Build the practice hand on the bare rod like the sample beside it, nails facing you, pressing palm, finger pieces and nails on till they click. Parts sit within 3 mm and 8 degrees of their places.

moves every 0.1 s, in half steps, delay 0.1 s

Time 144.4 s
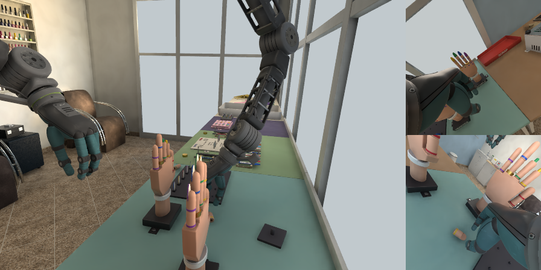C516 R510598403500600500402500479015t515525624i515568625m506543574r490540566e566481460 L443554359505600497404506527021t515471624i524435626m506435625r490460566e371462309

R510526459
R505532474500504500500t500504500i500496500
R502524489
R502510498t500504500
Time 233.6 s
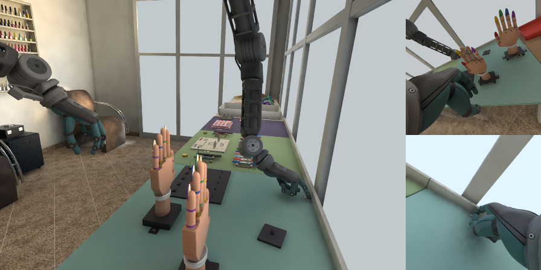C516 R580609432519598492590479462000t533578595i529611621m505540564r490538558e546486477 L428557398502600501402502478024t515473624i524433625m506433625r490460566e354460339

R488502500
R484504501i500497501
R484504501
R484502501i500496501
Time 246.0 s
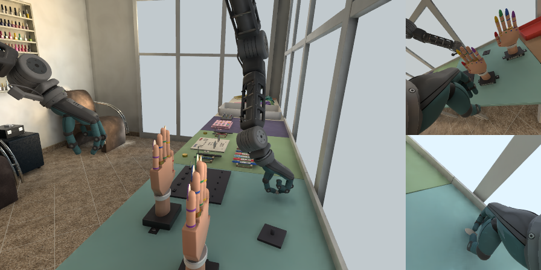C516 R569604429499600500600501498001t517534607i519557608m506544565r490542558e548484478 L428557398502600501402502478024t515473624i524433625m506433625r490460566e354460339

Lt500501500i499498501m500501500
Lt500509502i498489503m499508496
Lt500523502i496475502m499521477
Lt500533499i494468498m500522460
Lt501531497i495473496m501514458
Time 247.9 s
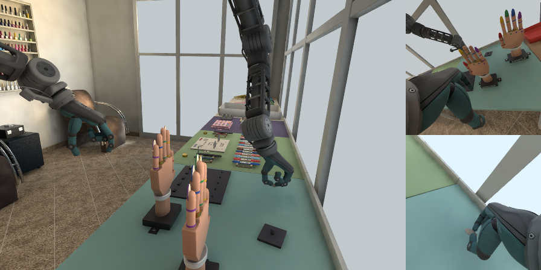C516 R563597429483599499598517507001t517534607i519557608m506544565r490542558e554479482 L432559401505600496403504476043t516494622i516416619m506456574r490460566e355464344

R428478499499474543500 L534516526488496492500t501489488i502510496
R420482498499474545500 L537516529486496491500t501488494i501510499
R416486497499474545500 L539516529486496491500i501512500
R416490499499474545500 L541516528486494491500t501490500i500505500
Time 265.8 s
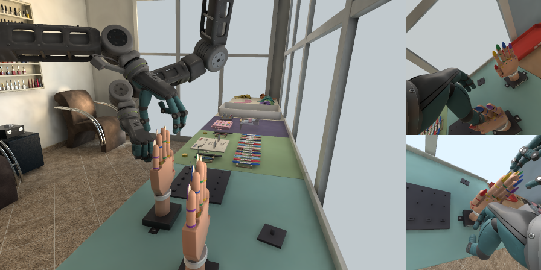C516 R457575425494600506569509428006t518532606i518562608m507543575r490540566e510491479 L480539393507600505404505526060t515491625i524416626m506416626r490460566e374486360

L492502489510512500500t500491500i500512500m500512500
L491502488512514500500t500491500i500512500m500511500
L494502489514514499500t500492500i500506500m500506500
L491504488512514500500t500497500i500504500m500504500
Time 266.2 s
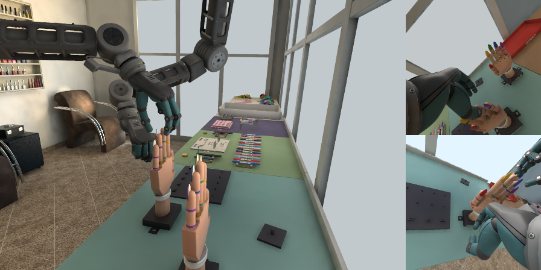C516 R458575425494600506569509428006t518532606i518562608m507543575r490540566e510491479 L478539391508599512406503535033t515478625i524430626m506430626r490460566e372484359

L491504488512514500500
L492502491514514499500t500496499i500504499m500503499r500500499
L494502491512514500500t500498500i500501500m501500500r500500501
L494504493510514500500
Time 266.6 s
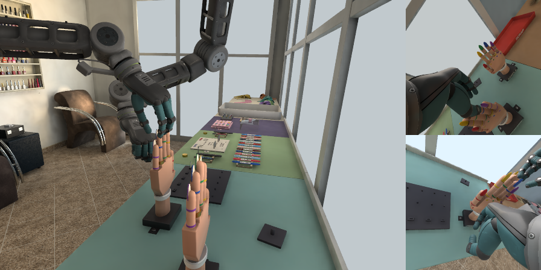C516 R457575425494600506569509428006t518532606i518562608m507543575r490540566e510491479 L477540389510597522411499545025t515474625i524434626m506434625r490460566e370482358

L496506493510512498500i500499500m500499500r500500501
L497506496510510498500
L497506496508510500500
L498508500506508501500
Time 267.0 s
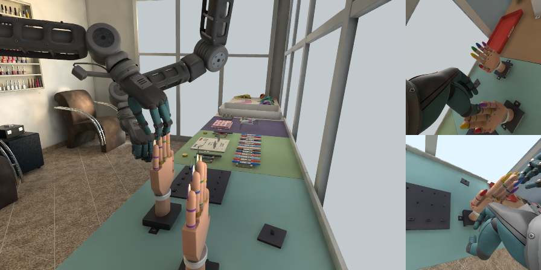C516 R457575425494600506569509428006t518532606i518562608m507543575r490540566e510491479 L476541387513595528415496553023t515473625i524435625m506434625r490460566e368481358

L500510502504504499500
L500510502502502500500
L502510502
L502506502
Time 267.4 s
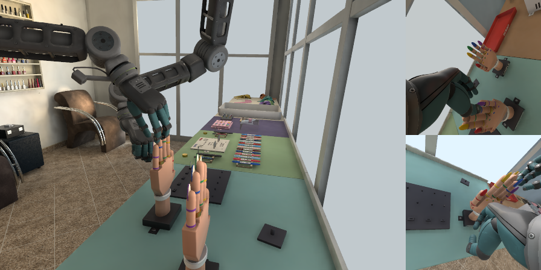C516 R457575425494600506569509428006t518532606i518562608m507543575r490540566e510491479 L476543388514594531417494556023t515473625i524434625m506434625r490460566e368481358

hold
hold
L498514502500502500500
L499528504
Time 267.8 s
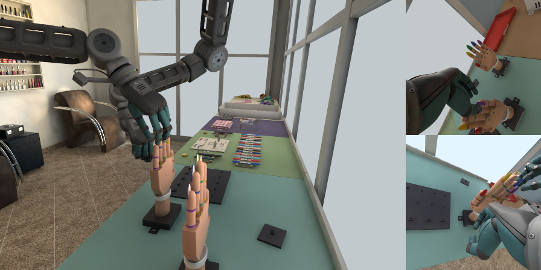C516 R457575425494600506569509428006t518532606i518562608m507543575r490540566e510491479 L476543388514594531417494556023t515473625i524434625m506434625r490460566e368481359

L501530506
L503526504t500494500i500505500m500505500
L501516504
L500508502t500494500i500505500m500505500
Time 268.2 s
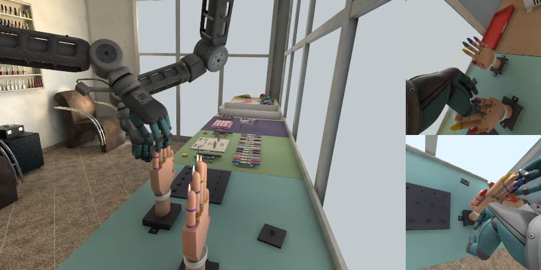C516 R458575425494600506569509428006t518532606i518562608m507543575r490540566e510491479 L476549389514594531418494557022t515472625i524435625m506435625r490460566e369482360

L500502502t500494500i500505500m500505500
Lt500495500i500505500m500505500
Lt500495500i500505500m500505500
Lt500500499i500500499m500503500
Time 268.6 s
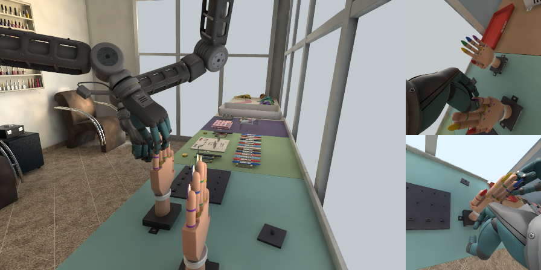C516 R457575425494600506569509428006t518532606i518562608m507543575r490540566e510491479 L476550389515594531418494557009t515465625i524441626m506442625r490460566e370482360

Lt500494498i499503499m500501499r500500499
Lt501489496i499505498m500503498r500500497
Lt501483495i498508498m500505497
L502500500502488500500t502477491i498511496m499509495r500500497
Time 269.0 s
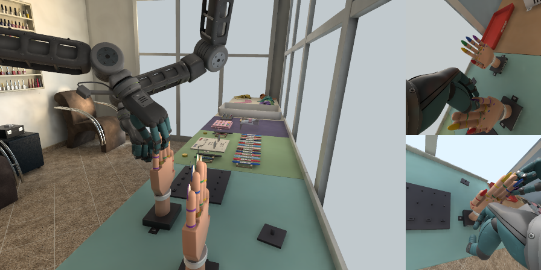C516 R457575425494600506569509428006t518532606i518562608m507543575r490540566e510491479 L476550389514594531418494557007t515464625i524442626m506443625r490459565e370482360

L502500498502476500500t502476490i497512495m499511494r500500497
L501500496500472500500t503476490i497513495m499512494r500500497
L502500498500472500500r500500497
L502500500500470500500r500500497
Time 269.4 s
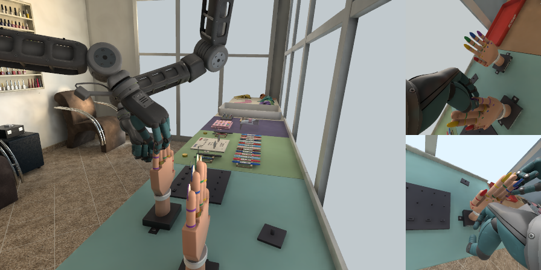C516 R457575425494600506569508428006t518532606i518562608m507543575r490540566e510491479 L476550389510594533411494545004t514462624i523442625m505443625r490459561e371483353

L502498498500472500500
L502500498500484500500i498513495r500499497
L500500500502494500500
hold
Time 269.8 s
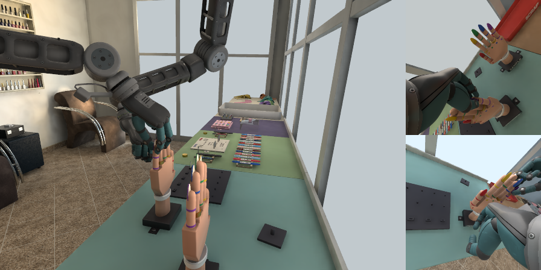C516 R457575424494600506569508428006t518532606i518562608m507543575r490540566e510491479 L477550388504594534404494528004t514462624i523443625m505443625r490459558e373484344

Lr500499499
L500500500500502500500
L500500500500510500500r500499499
L498500500500518500500
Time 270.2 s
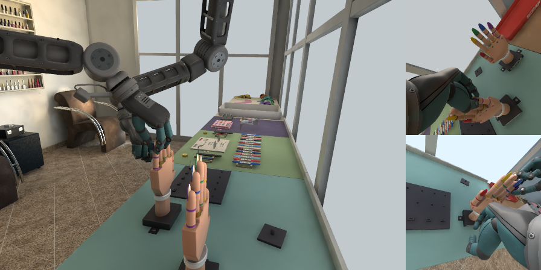C516 R458575425494600506569509428006t518532606i518562608m507543575r490540566e510491479 L476550389504594534404494528004t514462624i524443625m505443625r490458556e373484344

L496500501500522500500m500511495
L496500501500522500500
L496500501500514500500
L498500500m500510495
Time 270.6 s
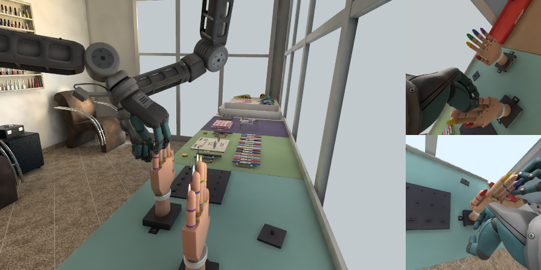C516 R458575425494600506569509428006t518532606i518562608m507543575r490540566e510491479 L476550389509594534409494542004t516462624i524443625m505444625r490457556e370483351

hold
hold
L500500500500510500500t502478491m500509495
L500500500500516500500t502481493i497511496m501508496
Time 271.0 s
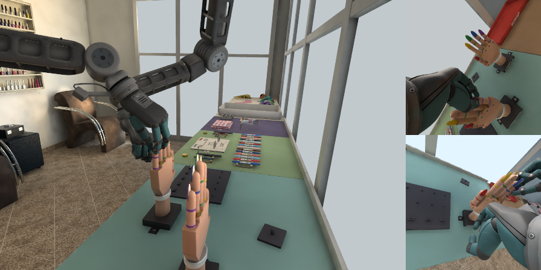C516 R458575425494600506569509428006t518532606i518562608m507543575r490540566e510491479 L476550389510594533410494544004t516462624i524442625m505444625r490457556e370483352

L498500502500512502500t501483494m501507497
Lt501487496i498508498m500505498
L500498500t500495499i500503499m499502499
Lt500501500i501499500m499499500
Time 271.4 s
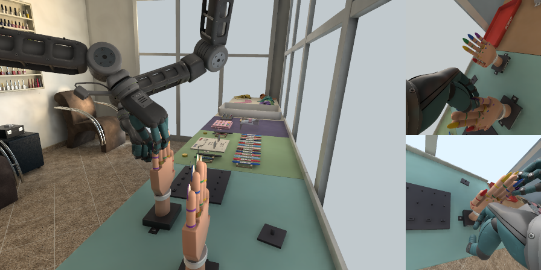C516 R458575425494600506569509428006t518532606i518562608m507543575r490540566e510491479 L476550389512594533414494551005t516463625i523442626m506444625r490457556e370482356

L500498500t500503499i500497499m499497499
L500496500t499504499i500496499m500495499
Lt499509499i500492499m500491500r500502504
L500494500t499507500i500494500m501493501r500502506
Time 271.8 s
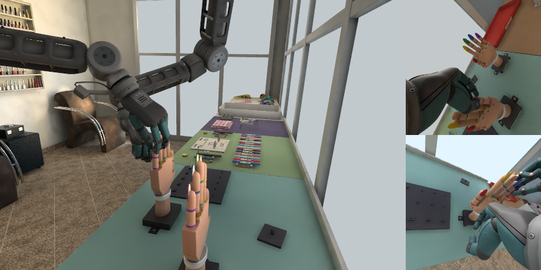C516 R457575425494600506569509428006t518532606i518562608m507543575r490540566e510491479 L476550389512594533414494551011t516466624i524439625m505441624r490457556e369482356

L500472500m501495501r500503506
L501450504498496500500r500501506
L506440519488480502500
L514442536478464504500r500499503
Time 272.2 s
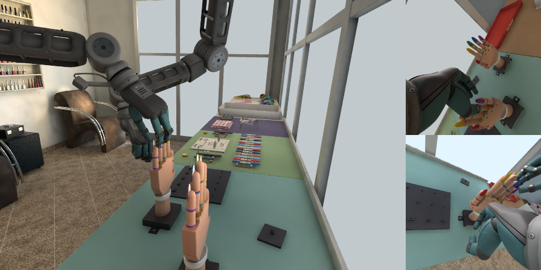C516 R457575425494600506569509428006t518532606i518562608m507543575r490540566e510491479 L476544389512594532414494550024t515473624i524433625m506434625r490460563e369482356

L519456553475452505500
L520472565473448506500r500500501
L520486565473448506500
L516498558475452507500
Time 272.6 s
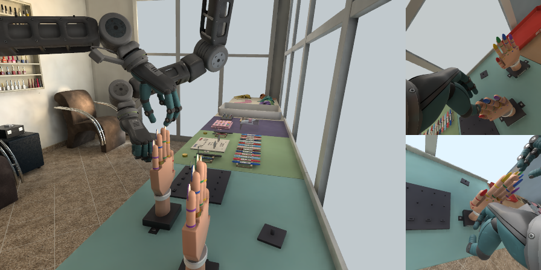C516 R457575425494600506569508428006t518532606i518562608m507543575r490540566e510491479 L479534399500599516402497520025t515473624i524433625m506433625r490460566e376487359

L510518537481464506500
L504528518488478502500
L499520506496490501500
hold
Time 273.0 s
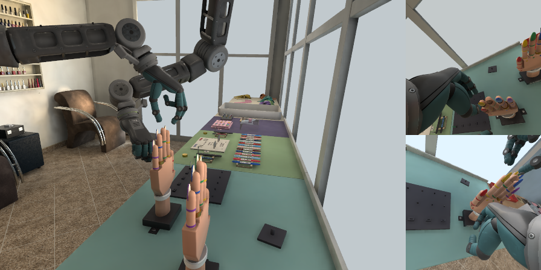C516 R458575425494600506569509428006t518532606i518562608m507543575r490540566e510491479 L481537407494600500400494493025t515473624i524433625m506433625r490460566e383492362

hold
hold
L501514494
L500528492500500502500
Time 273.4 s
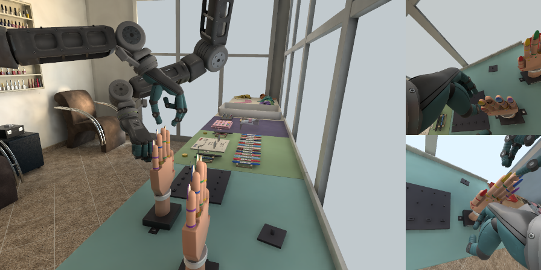C516 R457575425494600506569509428006t518532606i518562608m507543575r490540566e510491479 L481538407494600500401494492025t515473624i524433625m506433625r490460566e383492361

L500532492
L499528496t500496500i500505500m500505500
L498518498
L498508500t500496500i500505500m500505500
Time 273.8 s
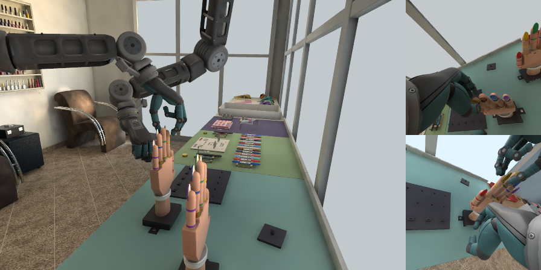C516 R458575425494600506569509428006t518532606i518562608m507543575r490540566e510491479 L481544406493600500401493492021t515471624i524435625m506436625r490460566e384492360

L500502500t500497500i500505500m500505500
Lt500497500i500505500m500505500
Lt500497500i500505500m500505500
L500500500t500496500i500505500m500501500
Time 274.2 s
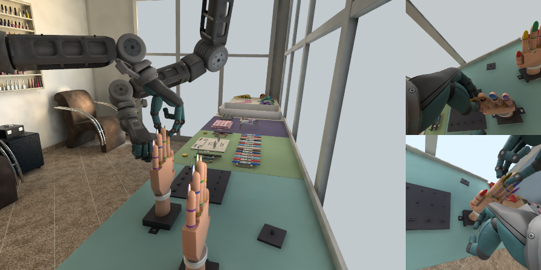C516 R458575425494600506569509428006t518532606i518562608m507543575r490540566e510491479 L481545406493600500401493492011t515467624i524441625m506441626r490460566e384492360

Lt500496500i500505500
Lt500498499i499501499m500503498
Lt500494498i499503498m500506498r500500498
L500500500500502500500t501489496i498505497m500508497r500500497
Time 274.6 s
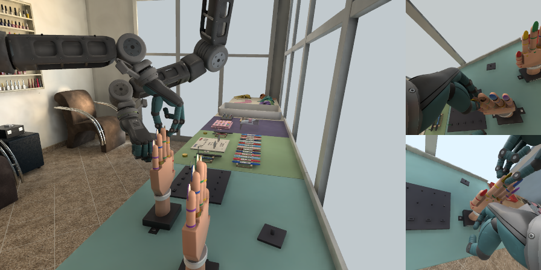C516 R458575425494600506569509428006t518532606i518562608m507543575r490540566e510491479 L481545406493600500401493492008t515466624i524443626m506442625r490460566e384492360

L500500500500512500500t502481493i498509496m499510495r500500497
L498500500500522500500t502478491i498511496m499511494r500500497
L498500500500528500500t502478491m499512494r500500497
L498500500500526500500r500500497
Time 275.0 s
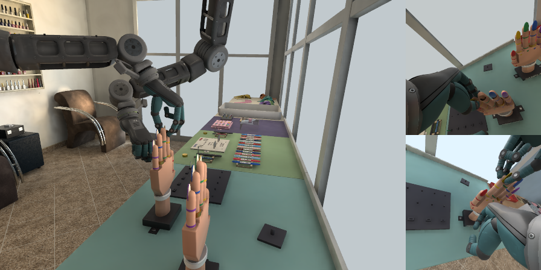C516 R458575425494600506569509428006t518532606i518562608m507543575r490540566e510491479 L481545406493600501400493503006t516464624i524444625m506443625r490460562e383492363

L498500500500516500500i497511496r500500497
Lr500499497
Lt500480492
Lr500499498
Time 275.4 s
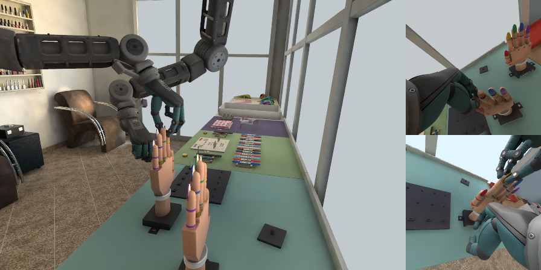C516 R458575425494600506569509428006t518532606i518562608m507543575r490540566e510491479 L481545406494600502401494513005t517464623i524444625m506443625r490459558e383491367

L500500500500502500500
L500500500500510502500r500499499
L500500500500518502500
L500500500500522500500t499480492r500499499
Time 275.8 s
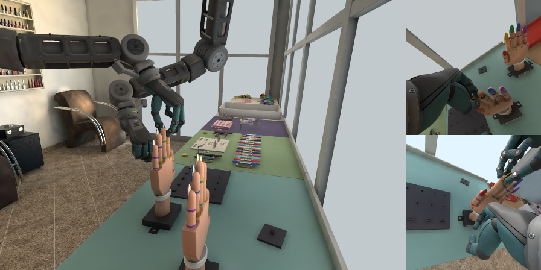C516 R458575425494600506569509428006t518532606i518562608m507543575r490540566e510491479 L481545406493600502402493518005t517464623i524444625m506444625r490458557e383491368

L498500500500522500500r500499499
L500500500500514500500
Li497512495
hold
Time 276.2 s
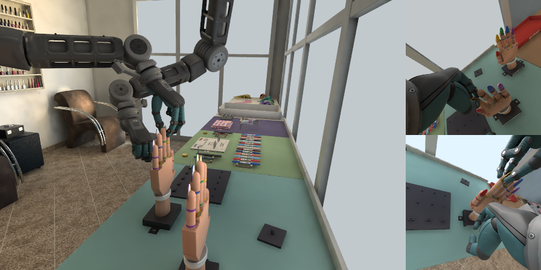C516 R458575425494600506569509428006t518532606i518562608m507543575r490540566e510491479 L481545406494600503405493530005t517464623i524444625m506444625r490457556e383490373

L498500500
R503500504 L498500500498498500500
R515506525498494498500 L498500500500488500500t498480492
R531510553497486496500 L500500500500480502500t499484495i498508497m500509496
R547514580497480495500 L500498500500486502500t500495498i499503499m500503499
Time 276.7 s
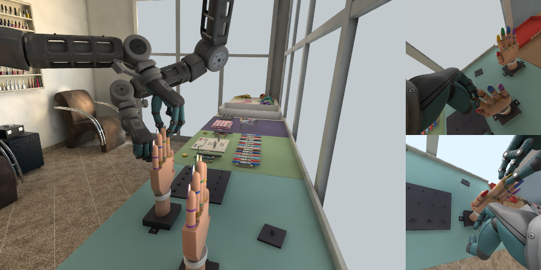C516 R459575427494600505570508429006t518532606i518562608m507543575r490540566e511491480 L481545406494600503404494526005t516464623i524444625m506444625r490457556e383490372

R561514598497476495500 Lt501501500i500499500m500499500
R566516609497472495500 L500498500t501503500i500496500m500497500
R568516609494472493500 L500496500500500500500t501504500i500495500m500495500
R565520607496470493500 L500496500t500508500i500489500m500490500r500502504
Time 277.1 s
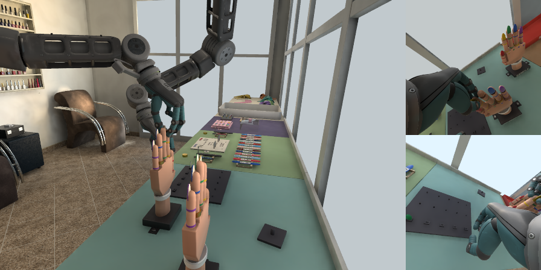C516 R471578447497600502582503443006t518532606i518562608m507543575r490540566e518485489 L481545406493600503402493520009t516466624i525443625m506442626r490457556e383490370

R567524607496470493500 L500492500t499506500i500492500m500492500r500503506
R564534601496470493500 L500470500m500496500r500502508
R558542590496470493500 L494448501500496498500i499499500
R537550560497476495500 L468452503501476494500r500500504
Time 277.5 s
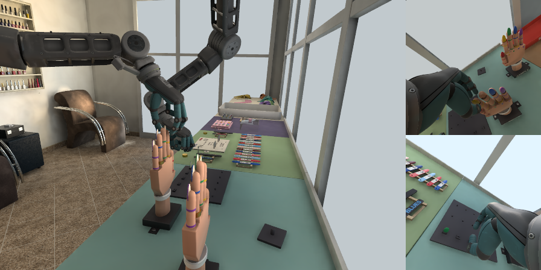C516 R486584470503600499593497463006t518532606i518562608m507543575r490540566e523479495 L481541406493600502402493520025t516473624i524433625m506433626r490460561e382490370

R518550529498484498500 L437472503502454491500
R505532505 L409508503501444487500r500500502
L397540505503444487500
L391558508504446489500
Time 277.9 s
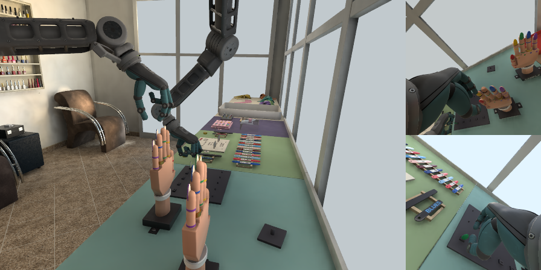C516 R492593478505600497597494475006t518532606i518562608m507543575r490540566e521481494 L469536407499600502400500492025t516474624i524433625m506434626r490460565e372484354

R500500500 L393562506502450489500
L395562506502456489500
L403556506504460491500
L422544506503468493500
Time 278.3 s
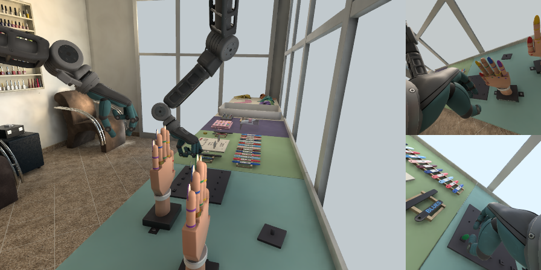C516 R492594478505600498597495475006t518532606i518562608m507543575r490540566e521481494 L446549408507600505411508455025t516474624i523433625m506434626r490460566e364472334

L444532504501478496500
L470516504502488498500
L490504502
L500500500
